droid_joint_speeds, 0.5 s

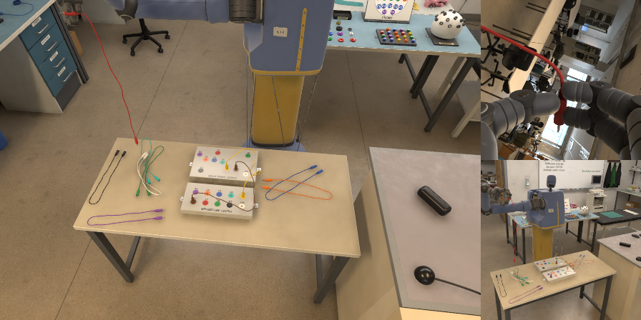R joints 122 98 -73 93 -65 33 64, 620 -756 791, 85 49 -21, 4 33 94, 1, tips 0 -13 159, 15 10 160, -15 12 161. Torso joints 725. Base. Camera 1591 -227 1249, -64 -1 -77, -1 100 0

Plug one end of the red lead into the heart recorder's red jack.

[0.03, 0.21, -0.23, 0.37, 0.29, -0.06, 0.17, 1.00, 0.000, 0.000, 0.000, 0.000, 0.000, 0.000, 0.000, 0.000, 0.000, -0.001, 0.000, 0.000, 0.000]
